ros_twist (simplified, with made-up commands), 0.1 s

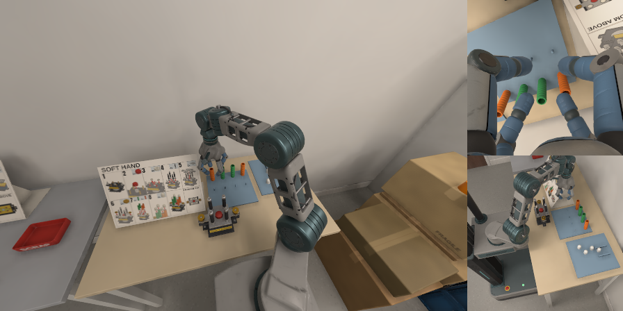R 538 152 212, 0 0 -100, 90 44 0, 50, tips 0 -34 158, 35 0 158, 0 35 157, -35 0 157. Base. Camera 22 148 748, 74 -13 -67, -17 -99 0

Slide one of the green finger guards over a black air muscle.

twist: {linear: {x: 0.190, y: -0.083, z: -0.102}, angular: {x: 0.00, y: 0.00, z: 0.66}}
gripper: {position: 0.050}
thumb: {thumb_x: 0.000, thumb_y: 0.000, thumb_z: 0.000}
index: {index_x: 0.000, index_y: 0.000, index_z: 0.000}
middle: {middle_x: 0.000, middle_y: 0.000, middle_z: 0.000}
ring: {ring_x: 0.000, ring_y: 0.000, ring_z: 0.000}
cmd_vel: {linear: {x: 0.000, y: 0.000}, angular: {z: 0.00}}
